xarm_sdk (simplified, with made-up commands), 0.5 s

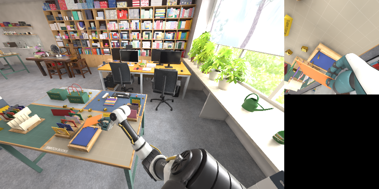R 592 -194 184, 81 58 -8, -16 8 -98, 0, tips 15 39 124, 24 53 126, 6 53 125, -10 41 61, -22 40 55. Base. Head -46 32. Camera 54 -71 712, 59 -60 -54, -72 -70 0
arm.set_servo_cartesian([591.5, -193.6, 184.2, -94.8, 8.9, -55.1])
arm.set_gripper_position(0)
arm.move_thumb(15.2, 38.8, 124.3)
arm.move_index(23.6, 53.4, 125.7)
arm.move_middle(6.5, 52.6, 125.4)
arm.move_ring(-9.9, 40.7, 61.0)
arm.move_little(-21.5, 40.1, 55.0)
base.move(0.0, 0.0, 0.0)
head.move(-45.8, 32.3)

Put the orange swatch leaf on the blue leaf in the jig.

arm.set_servo_cartesian([591.6, -192.9, 184.4, -94.8, 8.9, -55.1])
arm.move_thumb(15.9, 45.3, 122.2)
arm.move_index(23.2, 50.2, 124.5)
arm.move_middle(6.3, 50.3, 124.5)
arm.move_ring(-10.0, 40.9, 60.9)
arm.move_little(-21.2, 40.1, 54.8)
base.move(48.7, 146.6, -10.2)
head.move(-45.6, 32.3)
